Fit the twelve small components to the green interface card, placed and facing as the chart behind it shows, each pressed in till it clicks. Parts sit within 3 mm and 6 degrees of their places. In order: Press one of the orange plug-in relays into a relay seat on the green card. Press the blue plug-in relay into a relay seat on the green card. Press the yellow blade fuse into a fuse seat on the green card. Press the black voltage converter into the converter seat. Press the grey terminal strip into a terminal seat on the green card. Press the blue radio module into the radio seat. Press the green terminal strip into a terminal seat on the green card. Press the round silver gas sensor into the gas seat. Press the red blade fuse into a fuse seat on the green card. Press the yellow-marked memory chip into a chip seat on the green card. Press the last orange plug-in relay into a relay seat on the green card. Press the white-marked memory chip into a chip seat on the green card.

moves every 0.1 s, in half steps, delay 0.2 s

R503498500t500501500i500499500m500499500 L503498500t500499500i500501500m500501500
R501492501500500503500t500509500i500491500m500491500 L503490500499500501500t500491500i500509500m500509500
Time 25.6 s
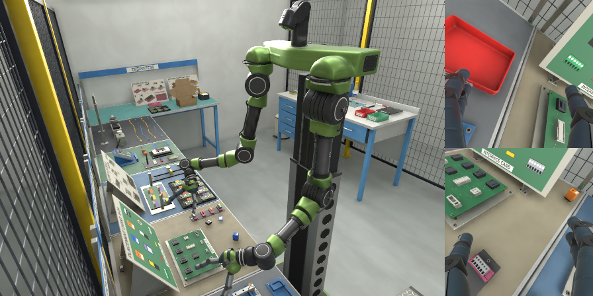C525 R435727555460556427408478533126t500425646i512574647m488574647e523667591 L477727436426560470440461570126t500575645i512426647m488426647e591668492

R501482501501502507500t500512500i500488500m500488500 L504478499497500503500t500488500i500512500m500512500
R503460506502506511500t500511499i500489499m500489499 L512452495493502507500t500489500i500511500m500511500
R507434510503510519500t500510499i500490499m500490499 L522424488487504512500t500489500i500511500m500511500
R507408523503522521500t500511500i500489500m500489500 L539398478480506513500t500489500i500511500m500511500
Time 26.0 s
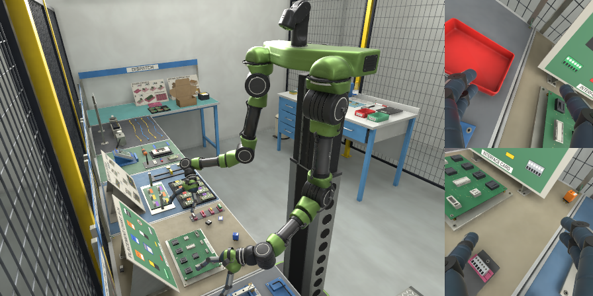C525 R435725556459556428409476533111t500435646i512563647m488563647e524667591 L478725435426559469440461570111t500565646i512436647m488436647e591668492

R508388536502534520500t500512500i500488500m500488500 L560382465475506512500t500489500i500511500m500511500
R509384551498548510500t500512500i500488500m500488500 L583384452473506506500t500489500i500511500m500511500
R509388567492560500500t500512500i500488500m500488500 L599394440472508499500t500489500i500511500m500511500
R507402580485570489500t500512500i500488500m500488500 L613410431472506490500t500489500i500511500m500511500
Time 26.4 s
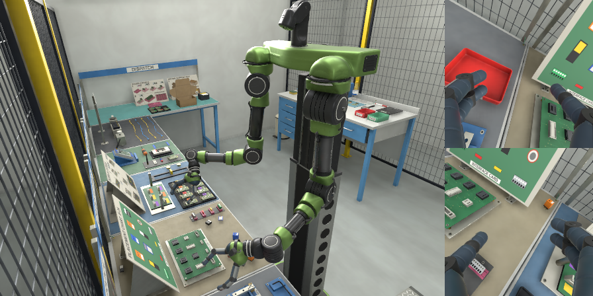C525 R435711560444552435417466544083t500449645i512550647m488550647e535668589 L484709431421551466445466576085t500552646i512449647m488449647e596668497

R507416591478574482500t500512500i500488500m500488500 L621426423473504482500t500489500i500512500m500512500
R506432599473576476500t500512500i500488500m500488500 L626440419476500476500t500489500i500512500m500512500
R506442605469576474500t500512500i500488500m500488500 L632450416479496473500t500488500i500512500m500512500
R508454604469570477500t500502500i500499500m500499500 L629460419483492472500t500488500i500512500m500512500
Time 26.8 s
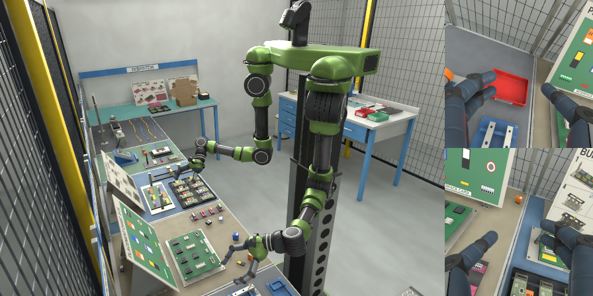C525 R436696573427552456437475574054t500464646i512535647m488535647e547668586 L501695420422549461446481582058t500538646i512463647m488463647e596667503

R505462598473560482500t500513497i500490498m500490498 L621468425487488477500t500493498i500506499m500506499
R506472581479546486500t500505500i500496500m500496500 L599476440491486481500t500479492i500517495m500517495
R504480561488532492500i500496500m500496500 L573484456495488488500t500493499i500505499m500505499
R504488540t500509498i500493499m500493499 L545490473496490493500t500484495i500513497m500513497
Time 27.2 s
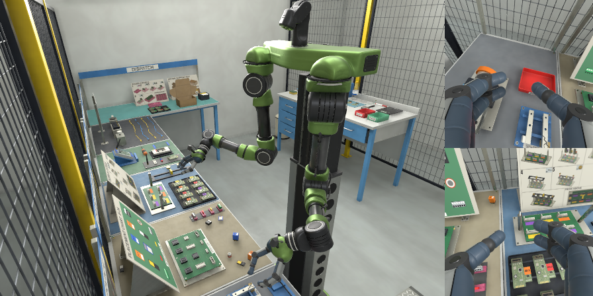C525 R436689590421557476467495594033t500475644i512526646m488526646e551668583 L521688408431555453442496581033t500525645i512475646m488475646e591667503

R502494523497510500500t500523490i500482494m500482494 L523494484499494496500t500509504i500494502m500494502
Rt500498501i500500501m500500501
Ri500506502m500506502 Li500492502m500492502
Rt500486505 Lt500504501
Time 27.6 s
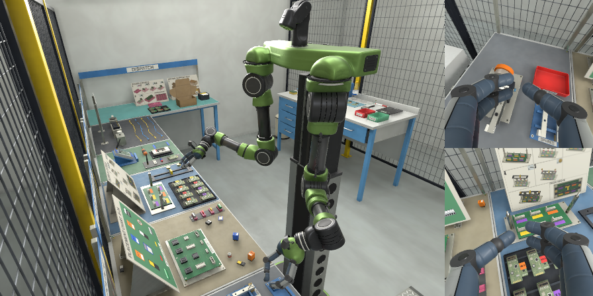C525 R436687596420558482478500597006t500490640i512514643m488514643e551668582 L529687403436557449438500578017t500517643i512482645m488482645e590668502

hold
hold
hold
hold
R503498500 L504498502
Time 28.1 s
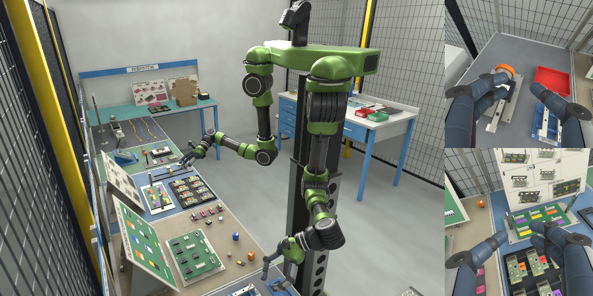C525 R436687596420557482478500598029t500476645i512523646m488523646e551668582 L529687403436558449437500578030t500524646i512477646m488477646e590668502

hold
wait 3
B496497494
B486491479
B475485461
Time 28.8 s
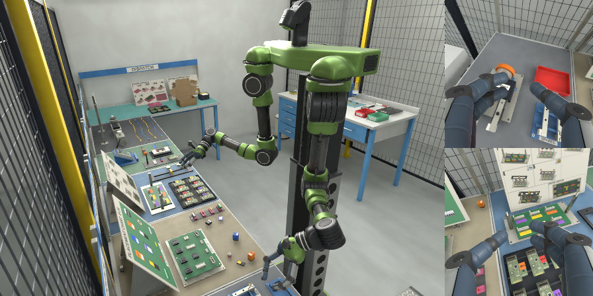C525 R436686596420557482478500598029t500476645i512523646m488523646e551668582 L529687403436558449437500578030t500524646i512477646m488477646e590668502

L506492513 B468481451
B468481452
B475485464
B488493482
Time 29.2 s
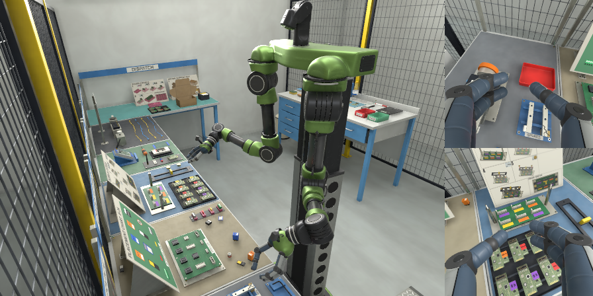C525 R448686619419558491488500599029t500476645i512523646m488523646e561668593 L521687417431558456446500584030t500524646i512477646m488477646e591668511

hold
R488500478
hold
hold
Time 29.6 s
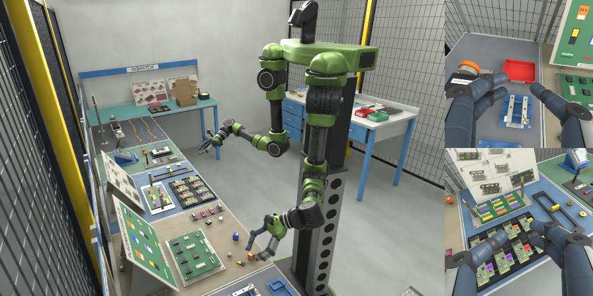C525 R459686637418557495495501600030t500476645i512523646m488523646e569668601 L518685431428557460451500587030t500524646i512477646m488477646e593668516

hold
hold
hold
hold
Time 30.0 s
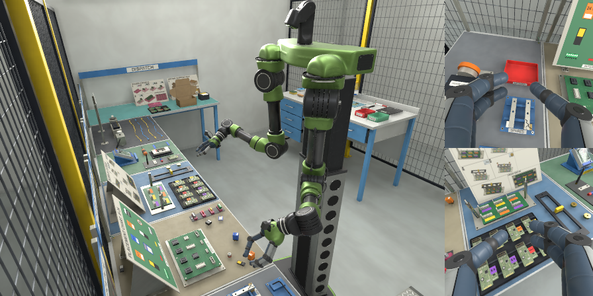C525 R457687633418558496495500600030t500476645i512523646m488523646e568668601 L516687428429558460451500587030t500524646i512477646m488477646e593668516

hold
hold
hold
hold
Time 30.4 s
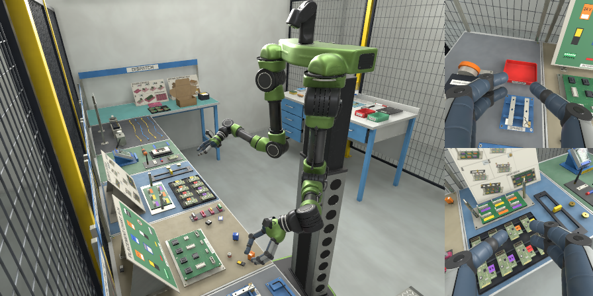C525 R458687635418557496495500600030t500476645i512523646m488523646e568668601 L517686429429558460451500587030t500524646i512477646m488477646e593668516

hold
R503502503 L503502503
R503516500e500516500 L501516501e500516500
R501532499e500534500 L501534499e500534500
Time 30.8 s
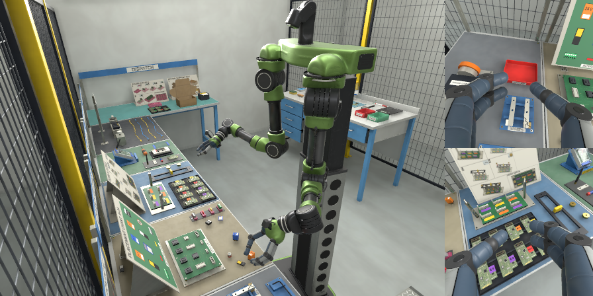C525 R457687634418557496495500600030t500476645i512523646m488523646e568668601 L517687428429558460451500587030t500524646i512477646m488477646e593668516

R501546499e500550500 L501546499e500550500
R500548500e500552500 L501546499e500552500
R501536501e500540500 L501536501e500540500
R501520501
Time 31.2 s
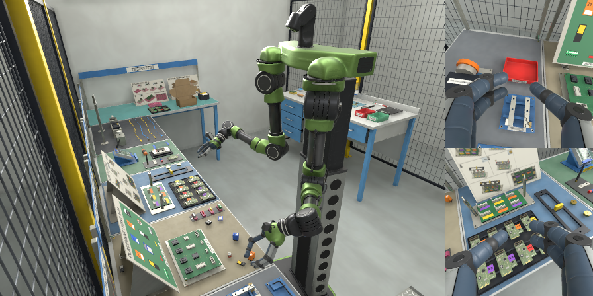C525 R457691634418557496495500600030t500476645i512523646m488523646e568672601 L517691428429558460451500587030t500524646i512477646m488477646e593672516

hold
L503502500
hold
hold
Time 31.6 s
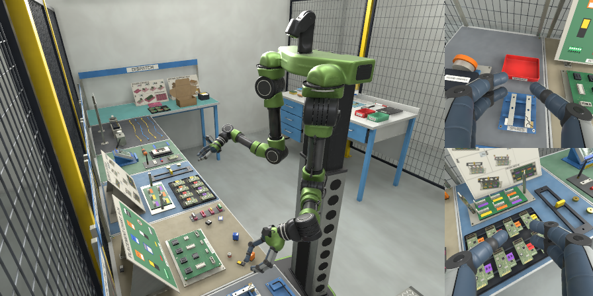C525 R457695634418557496495500600030t500476645i512523646m488523646e568677601 L517695429429558460451500587030t500524646i512477646m488477646e593677516

hold
L502508511503500497500
L504518526509500495500
L506538551518496487500
L506556575528492477500
L507574594541486465500
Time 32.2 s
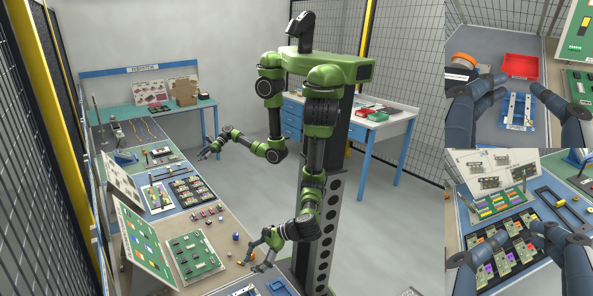C525 R457696634418557496495500600030t500476645i512523646m488523646e568677601 L517697430429559461451499587030t500524646i512477646m488477646e593676517

L507588607549482453500
L507594612552476445500
L506594614551472440500
L505592616547470436500
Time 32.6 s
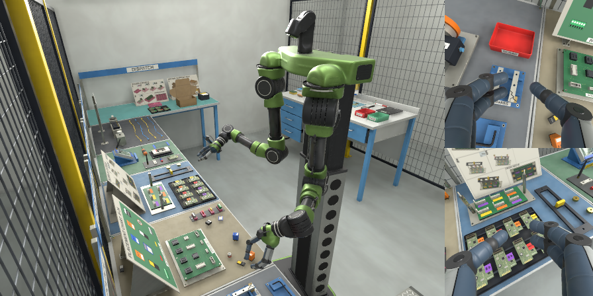C525 R457696634418557496495500600030t500476645i512523646m488523646e568677601 L518708443443576470445491583030t500524646i512477646m488477646e598675522

L508590619541472436500
L508578619533478441500
L508566614525484450500
L507544594517494465500
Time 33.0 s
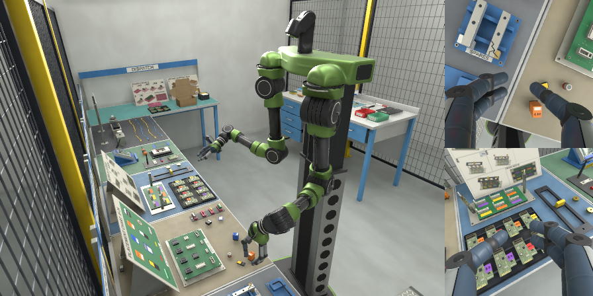C525 R457696634418557496495500600030t500476645i512523646m488523646e568677601 L519724462476596487430492571030t500524646i512477646m488477646e604675519

L506528570511500479500
L505514541
hold
hold
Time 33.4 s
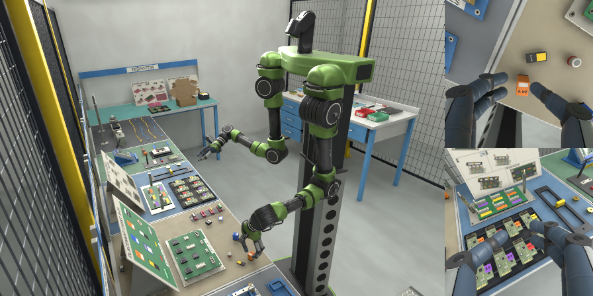C525 R457696634418557496495500600030t500476645i512523646m488523646e568677601 L520733478500600498425501566030t500524646i512477646m488477646e606675515

hold
hold
L503508500500500500500
L504520502
L506530500
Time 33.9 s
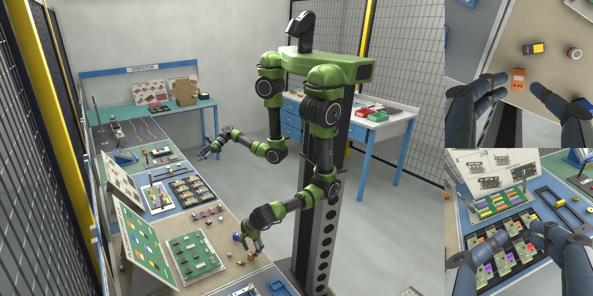C525 R457696634418557496495500600030t500476645i512523646m488523646e568677601 L521733481501600499425502567030t500524646i512477646m488477646e607675514

L506534500
L504532502
L503524500
L501514501
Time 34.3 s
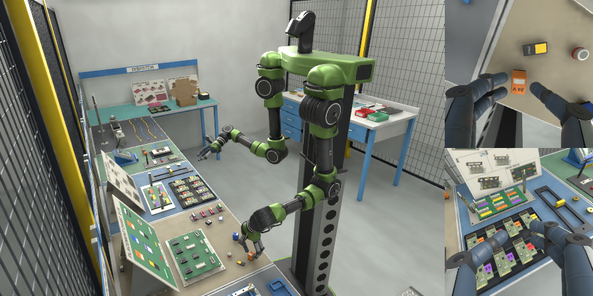C525 R457696634418557496495500600030t500476645i512523646m488523646e568677601 L521737481502600499425502566030t500524646i512477646m488477646e607675515

hold
hold
hold
L501500499t500496500i500504500m500504500
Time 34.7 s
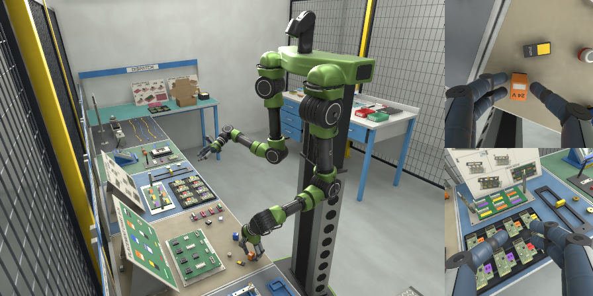C525 R457696634418557496495500600030t500476645i512523646m488523646e568677601 L521741481501600499425502566030t500524646i512477646m488477646e607675514

Lt500495500
Lt500495500i500504500m500504500
Lt500495500i500504500m500504500
Lt500495500i500504500m500504500
Lt500499500i500504500m500504500
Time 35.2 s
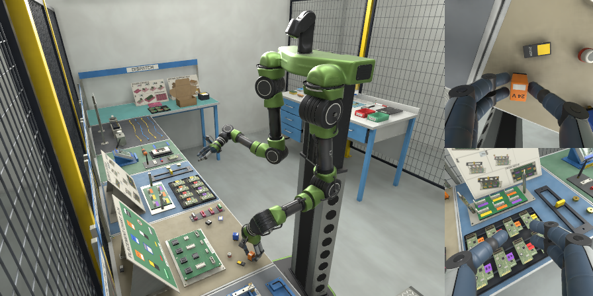C525 R457696634418557496495500600030t500476645i512523646m488523646e568677601 L521741481501600499425502567022t500519646i512481646m488481646e607675514

Lt500494498i500504499m500504499
Lt500482492i500512495m500512495
Lt500472485i500520491m500520491
Lt500471483i500523489m500523489
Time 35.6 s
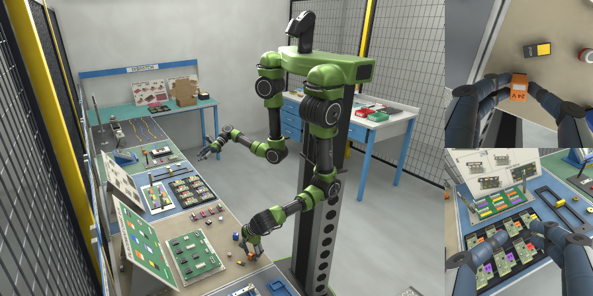C525 R457696634418557496495500600030t500476645i512523646m488523646e568677601 L521741481501600499425502567018t500518646i512483647m488483647e607675514

L501498501t500471484i500524489m500524489
L500490500496504501500t500472485
L497480500490514504500
L485470498474538510500
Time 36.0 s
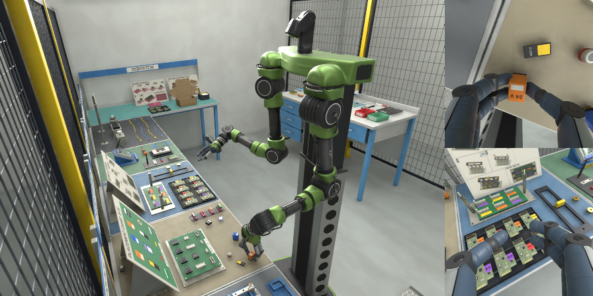C525 R457696634418557496495500600030t500476645i512523646m488523646e568677601 L521741481501600499425502566014t500515644i512483646m488483646e607675514

L472466496457566515500
L459468494445586520500
L452472492440594520500
L447478492440598517500
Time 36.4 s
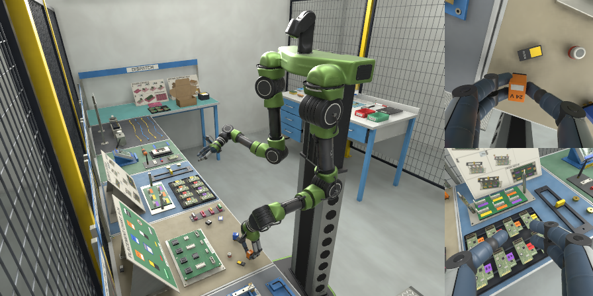C525 R457696634418557496495500600030t500476645i512523646m488523646e568677601 L519737480496599487437508578014t500515644i512483646m488483646e608675514

L445482490440600514500
L441484489440602511500
L438486486439602507500
L434488484440602503500
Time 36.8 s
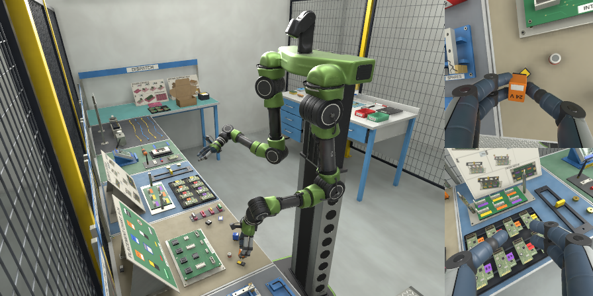C525 R457696634418557496495500600030t500476645i512523646m488523646e568677601 L510733478473589463482533593014t500515644i512483646m488483646e610675511

L433490482442602498500
L432490481444602494500
L429490481444602492500
L427492479444602486500
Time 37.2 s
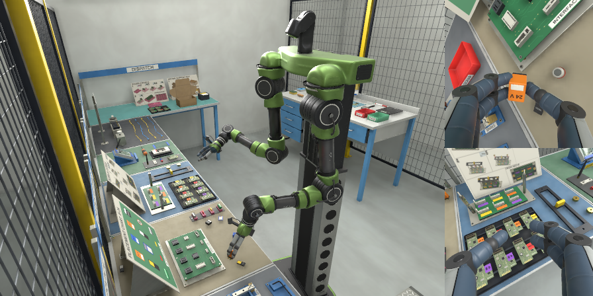C525 R457696634418557496495500600030t500476645i512523646m488523646e568677601 L499731475448574458530562573014t500515644i512483646m488483646e606676508

L425492479446602482500
L423494478447602475500
L422494476451600469500t500473486
L420496478454598464500
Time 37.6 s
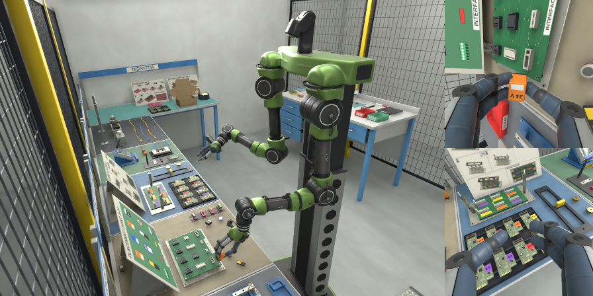C525 R457696634418557496495500600030t500476645i512523646m488523646e568677601 L487729472432567471563574524014t500515644i512483646m488483646e597677506

L419496476454598458500
L418498477459596451500
L415498477462594443500
L415500477468590435500
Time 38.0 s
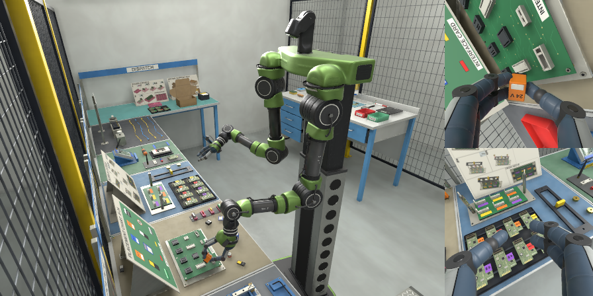C525 R457696634418557496495500600030t500476645i512523646m488523646e568677601 L474729469434575491573560466014t500515644i512483646m488483646e581677501

L416504479475584428500
L427506482485568427500
L441506486492550432500
L462502491498532448500
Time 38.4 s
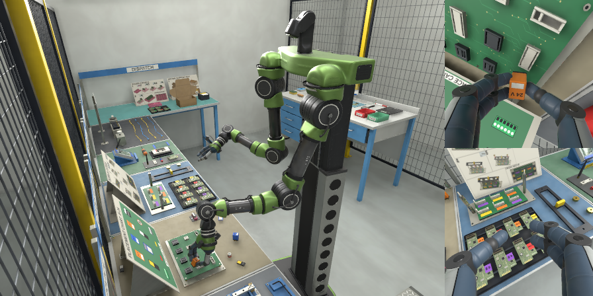C525 R457696634418557496495500600030t500476645i512523646m488523646e568677601 L460731465461592503558527423014t500515644i512483646m488483646e556671496

L482502495500518465500
hold
hold
hold
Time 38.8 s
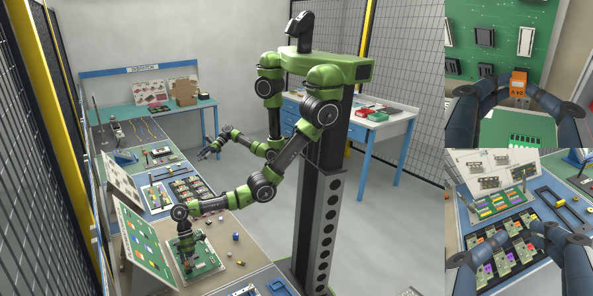C525 R457696635418557496495500600030t500476645i512523646m488523646e568677601 L453732463494600506545508411014t500515644i512483646m488483646e532658492

hold
hold
L501498499t500474487i500525488m500525488
L500498497500498500500
L502500496
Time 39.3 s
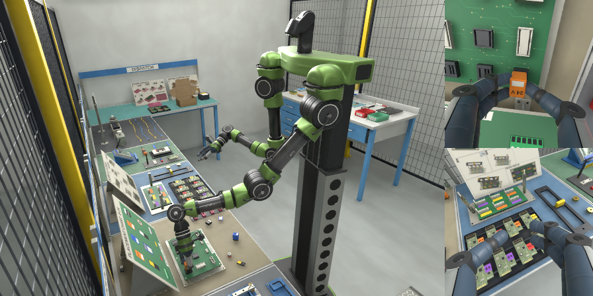C525 R457696635418557496495500600030t500476645i512523646m488523646e568677601 L453731463497600506544506410014t500515644i512483646m488483646e529656492

L502502496
L501506499
L501508499
L503514500
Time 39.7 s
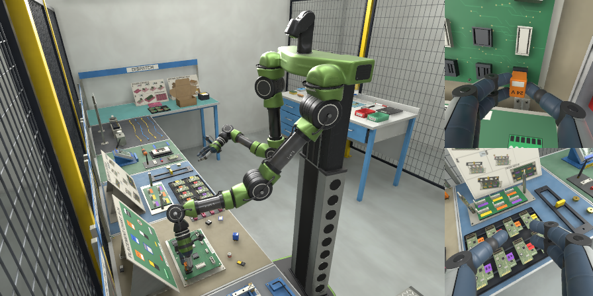C525 R457696634418557496495500600030t500476645i512523646m488523646e568677601 L452732463498600506544506411014t500515644i512483646m488483646e529655492

L503520500
L506526500
L507532502
L510538502
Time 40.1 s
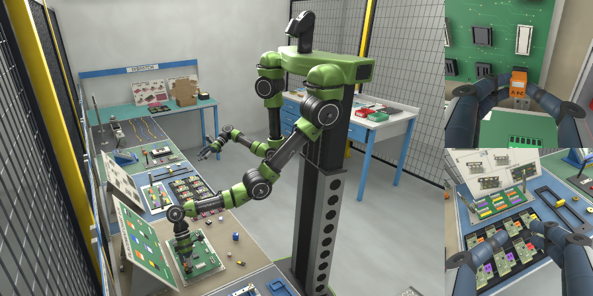C525 R457696635418557496495500600030t500476645i512523646m488523646e568676601 L452732463497600506544506411014t500515644i512484646m488483646e528655491

L511540503t500472484i500523490m500523489
L510534502
L507532502
L504516502500500497500
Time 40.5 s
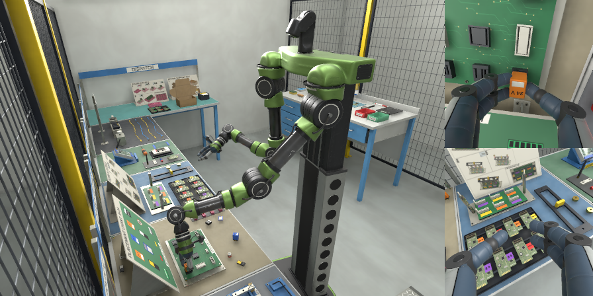C525 R458696635418557496495500600030t500476645i512523646m488523646e568676601 L452734463497600505544506411014t500514644i512483646m488483645e528654491

L501502501
L501500501
hold
hold
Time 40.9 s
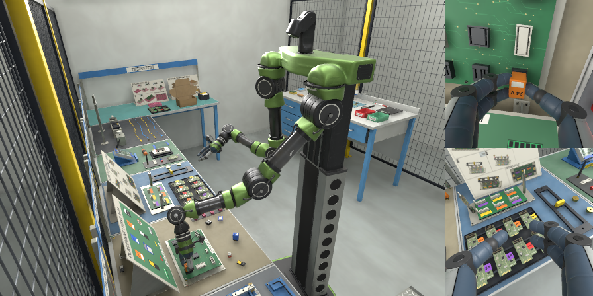C525 R458696635418557496495500600030t500476645i512523646m488523646e568677601 L453734463497600505544506411014t500514643i512483645m488483645e528654491

hold
hold
hold
L503498500
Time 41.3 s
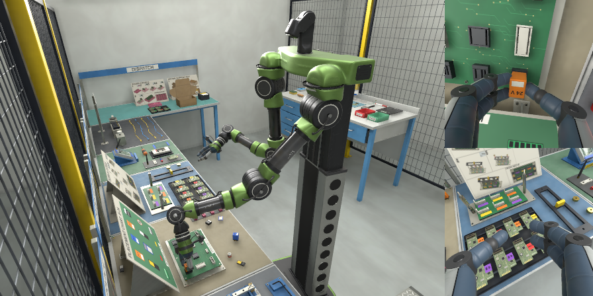C525 R457696634418557496495500600030t500476645i512523646m488523646e568677601 L453734463498600505544506411014t500514643i512483646m488483645e528655491

hold
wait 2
Lt500476488i500520492m500520492
Lt500490496i500509497m500509497
Lt500501500i500499500m500499500
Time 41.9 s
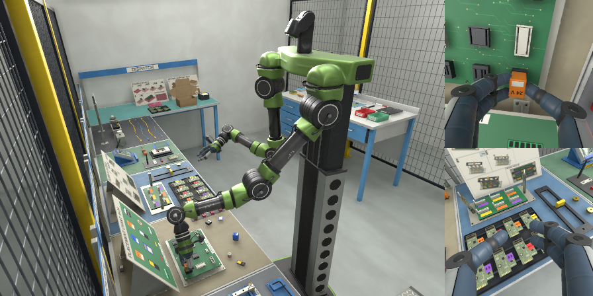C525 R457696634418557496495500600030t500476645i512523646m488523646e568677601 L453734463498600505544506411015t500514643i512483646m488483645e528655491

Lt500502500i500498500m500498500
Lt500502500i500497500m500497500
Lt500502500
hold
Lm500501500
Lt500503500i500499500m500499500
L500490500t500504501
L500480500t500504502i500498501m500498501
L506470503501496516500
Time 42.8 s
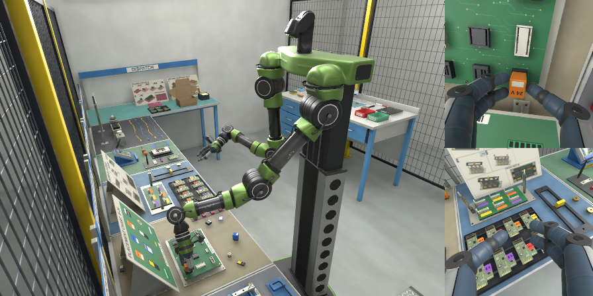C525 R457696634418557496495500600030t500476645i512523646m488523646e568677601 L453734463498600505544506411023t500519644i512479646m488479646e528655492

L515464508504490534500t500502501
L534464520511474554500
L552466534523458571500
L566474546536444573500
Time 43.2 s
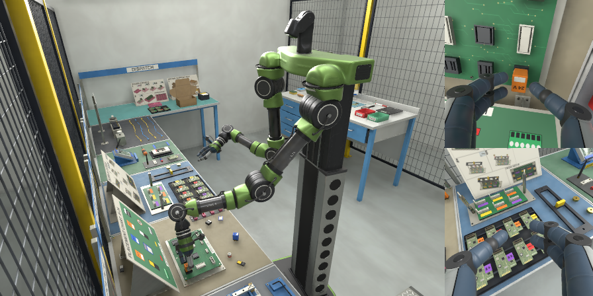C525 R457696634418557496495500600030t500476645i512523646m488523646e568677601 L452730463491599506545509411029t500523646i512477647m488477646e534659492

L575480553547436570500
L578486562556430559500
L579494563566428549500
L579498566572426538500
